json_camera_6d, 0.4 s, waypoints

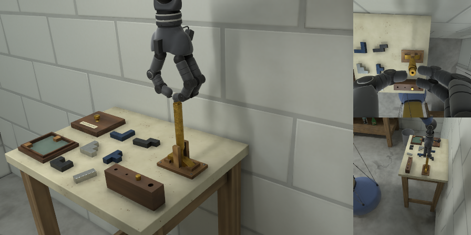R -4 -51 875, 7 91 40, 75 22 -63, 20, tips 0 -22 159, 15 21 160, -15 20 160. Camera 509, -7 -91 -40
{"arm": {"position": [-0.004, -0.051, 0.875], "rotation": [0.659, -0.346, 0.668, 0.749, 0.220, -0.625], "gripper": 0.020, "thumb": [0.000, -0.022, 0.159], "index": [0.015, 0.021, 0.160], "middle": [-0.015, 0.020, 0.160]}}

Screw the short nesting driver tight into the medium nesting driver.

{"arm": {"position": [0.001, -0.051, 0.873], "rotation": [-0.040, -0.402, 0.915, 0.997, -0.076, 0.010], "gripper": 0.020, "thumb": [0.000, -0.022, 0.159], "index": [0.015, 0.021, 0.160], "middle": [-0.015, 0.019, 0.160]}}
